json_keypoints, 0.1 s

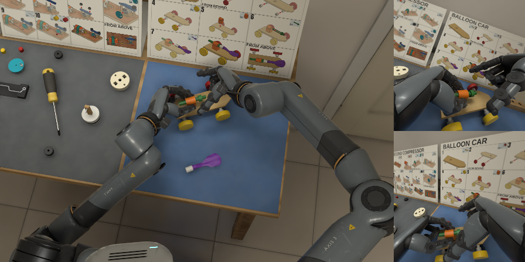R 603 36 102, -24 62 -75, 97 18 -15, 69, tips 17 -12 122, 29 103 124, 6 43 75, -13 41 67. L 588 71 53, 42 -70 -58, -86 -50 -1, 13, tips 19 -30 123, 25 -60 125, 6 -60 124, -14 -43 56. Camera 51 -93 1289, 35 9 -93, 25 -97 0
{"right": {"points": [631.5, -38.8, 191.8, 560.0, 27.8, 109.0, 646.6, 44.0, 95.3], "thumb": [16.6, -12.4, 122.0], "index": [28.8, 103.2, 124.4], "middle": [5.6, 43.4, 74.7], "ring": [-13.1, 40.5, 66.6]}, "left": {"points": [538.6, 155.1, 122.7, 574.0, 62.7, 52.7, 602.9, 79.5, 53.1], "thumb": [18.7, -30.1, 123.0], "index": [24.7, -59.8, 124.8], "middle": [5.6, -60.1, 123.6], "ring": [-13.6, -43.0, 56.3]}}

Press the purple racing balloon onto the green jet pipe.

{"right": {"points": [620.9, -38.8, 193.2, 554.9, 27.6, 108.8, 629.6, 42.2, 97.0], "thumb": [16.6, -2.4, 124.0], "index": [27.8, 92.2, 125.4], "middle": [5.6, 43.5, 74.0], "ring": [-13.3, 40.5, 66.7]}, "left": {"points": [539.1, 155.0, 120.9, 579.9, 65.9, 50.8, 597.5, 76.2, 50.9], "thumb": [23.2, -61.1, 110.0], "index": [23.6, -43.1, 117.9], "middle": [5.6, -46.3, 117.4], "ring": [-13.5, -43.1, 56.3]}}
